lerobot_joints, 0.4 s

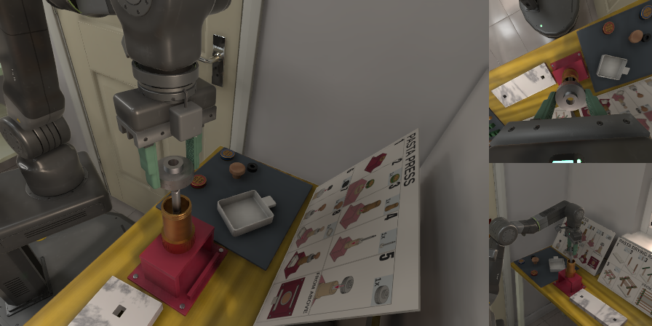R joints 67 30 49 0 101 -164, 210 -521 254, 0 0 -100, 99 13 0, 55. Torso joints 266. Base. Camera 88 -800 515, 53 57 -63, 79 -61 11
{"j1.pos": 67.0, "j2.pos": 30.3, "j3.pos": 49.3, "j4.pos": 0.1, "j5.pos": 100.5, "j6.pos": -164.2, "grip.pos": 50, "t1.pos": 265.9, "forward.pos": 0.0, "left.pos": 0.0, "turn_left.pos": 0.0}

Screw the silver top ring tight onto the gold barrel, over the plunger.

{"j1.pos": 67.2, "j2.pos": 30.3, "j3.pos": 51.4, "j4.pos": 0.1, "j5.pos": 98.4, "j6.pos": -164.7, "grip.pos": 41, "t1.pos": 266.0, "forward.pos": 0.0, "left.pos": -0.2, "turn_left.pos": 0.0}
